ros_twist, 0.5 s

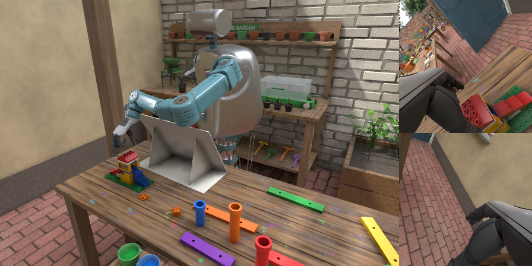R 98 -581 218, 0 -1 -100, 97 -26 0, 96, tips 15 -12 123, 21 106 124, 4 106 125. L 537 255 160, -1 -1 -100, -71 -71 1, 70, tips 15 12 123, 15 -104 124, 6 -43 75. Base. Camera 422 1293 654, -19 -90 -40, -98 21 -2

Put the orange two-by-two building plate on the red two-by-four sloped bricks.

right_twist: {linear: {x: -0.001, y: -0.001, z: -0.002}, angular: {x: 0.00, y: 0.00, z: 0.00}}
right_gripper: {position: 0.096}
right_thumb: {thumb_x: 0.000, thumb_y: 0.000, thumb_z: 0.000}
right_index: {index_x: 0.000, index_y: 0.000, index_z: 0.000}
right_middle: {middle_x: 0.000, middle_y: 0.000, middle_z: 0.000}
left_twist: {linear: {x: -0.004, y: 0.009, z: 0.028}, angular: {x: 0.00, y: 0.00, z: -0.21}}
left_gripper: {position: 0.064}
left_thumb: {thumb_x: 0.000, thumb_y: -0.009, thumb_z: 0.002}
left_index: {index_x: -0.001, index_y: 0.019, index_z: 0.003}
left_middle: {middle_x: 0.000, middle_y: 0.000, middle_z: 0.000}
cmd_vel: {linear: {x: 0.000, y: 0.000}, angular: {z: 0.000}}
